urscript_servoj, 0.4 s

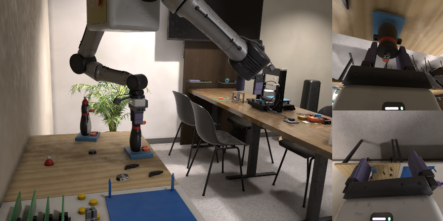R joints 46 20 -56 87 48 -100 51, 536 -103 1136, 0 0 -100, 0 -100 0, 94. L joints -18 37 -49 124 8 -84 52, 139 176 968, 0 0 -100, 9 100 0, 48. Torso joints 653. Base. Camera -377 -1110 1323, 45 87 -22, 89 -45 4
servoj([0.8080, 0.3537, -0.9839, 1.5203, 0.8399, -1.7397, 0.8845]) # right
rq_move(0) # right
servoj([-0.3218, 0.6471, -0.8503, 2.1602, 0.1394, -1.4619, 0.9091]) # left
rq_move(124) # left
set_torso([0.653])
set_base([0.000, 0.000, 0.0000])

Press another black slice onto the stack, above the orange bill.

servoj([0.8081, 0.3561, -0.9832, 1.5229, 0.8408, -1.7416, 0.8843]) # right
servoj([-0.3201, 0.6361, -0.8541, 2.1179, 0.1337, -1.4306, 0.9039]) # left
rq_move(151) # left
